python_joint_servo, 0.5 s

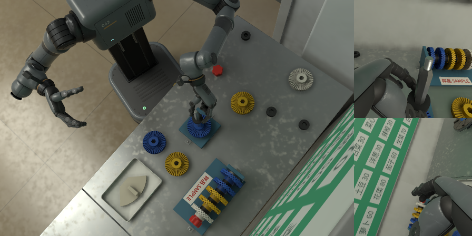R joints -26 33 60 143 -88 60 -88, 380 -306 390, 64 77 6, 74 -59 -34, 96, tips 17 -13 122, 29 106 124, 6 107 125, -18 107 121. L joints 37 44 -29 115 -147 76 -85, 578 33 150, 25 -59 -76, -88 -47 8, 23, tips 18 -17 124, 26 -69 125, 6 -45 64, -14 -43 56. Torso joints 580. Base. Camera 978 -137 1534, -31 7 -95, 55 82 -12
right.servo_j([-0.446, 0.577, 1.052, 2.495, -1.538, 1.051, -1.540])
right.gripper.move(0.096)
right.move_thumb(0.017, -0.013, 0.122)
right.move_index(0.029, 0.106, 0.124)
right.move_middle(0.006, 0.107, 0.125)
right.move_ring(-0.018, 0.107, 0.121)
left.servo_j([0.640, 0.763, -0.501, 2.005, -2.563, 1.324, -1.484])
left.gripper.move(0.023)
left.move_thumb(0.018, -0.017, 0.124)
left.move_index(0.026, -0.069, 0.125)
left.move_middle(0.006, -0.045, 0.064)
left.move_ring(-0.014, -0.043, 0.056)
torso.move(0.580)
base.move(0.000, 0.000, 0.000)

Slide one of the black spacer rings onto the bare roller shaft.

right.servo_j([-0.446, 0.575, 1.052, 2.496, -1.537, 1.051, -1.541])
left.servo_j([0.530, 0.745, -0.593, 1.949, -2.689, 1.158, -1.457])
left.gripper.move(0.008)
left.move_thumb(0.019, -0.032, 0.121)
left.move_index(0.024, -0.054, 0.120)
left.move_middle(0.006, -0.044, 0.064)
left.move_ring(-0.013, -0.042, 0.057)
